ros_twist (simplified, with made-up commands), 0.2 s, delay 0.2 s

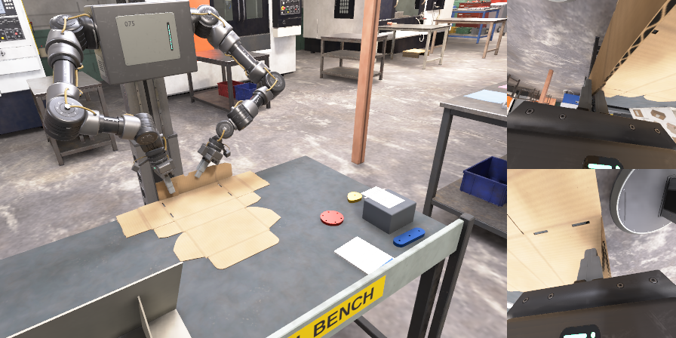R 352 -86 46, 13 16 -98, -99 1 -13, 0. L 325 37 63, 1 -68 -73, 100 0 1, 3. Base. Camera 1476 -388 680, -77 46 -45, 53 84 -5

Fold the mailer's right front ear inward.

right_twist: {linear: {x: 0.010, y: -0.010, z: 0.040}, angular: {x: 0.00, y: 0.00, z: 0.00}}
right_gripper: {position: 0.000}
left_twist: {linear: {x: 0.000, y: 0.000, z: 0.000}, angular: {x: 0.00, y: 0.00, z: 0.00}}
left_gripper: {position: 0.000}
cmd_vel: {linear: {x: 0.000, y: 0.000}, angular: {z: 0.00}}
